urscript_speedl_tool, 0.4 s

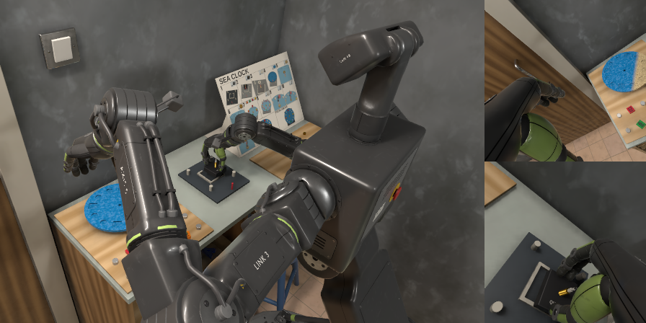R -21 807 1024, 0 100 -1, -74 0 67, 38, tips 13 18 125, 24 70 126, 6 73 126, -10 42 56, -22 42 51. L -202 482 541, 0 100 0, 78 0 -63, 96, tips 15 12 123, 21 -106 124, 4 -106 125, -13 -107 122, -28 -104 102. Base. Camera 864, 6 61 79, 100 -9 0

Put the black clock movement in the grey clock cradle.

speedl(in_tool([0.013, 0.008, 0.008, -0.02, -0.02, 0.06]), a=5) # right
rq_move(191) # right
set_thumb([0.000, 0.000, 0.000]) # right
set_index([0.000, 0.000, 0.000]) # right
set_middle([0.000, 0.000, 0.000]) # right
set_ring([0.000, 0.000, 0.000]) # right
set_little([0.000, 0.000, 0.000]) # right
speedl(in_tool([0.000, 0.000, 0.000, 0.00, 0.00, 0.00]), a=5) # left
rq_move(0) # left
set_thumb([0.000, 0.000, 0.000]) # left
set_index([0.000, 0.000, 0.000]) # left
set_middle([0.000, 0.000, 0.000]) # left
set_ring([0.000, 0.000, 0.000]) # left
set_little([0.000, 0.000, 0.000]) # left
set_base([0.000, 0.000, 0.000])
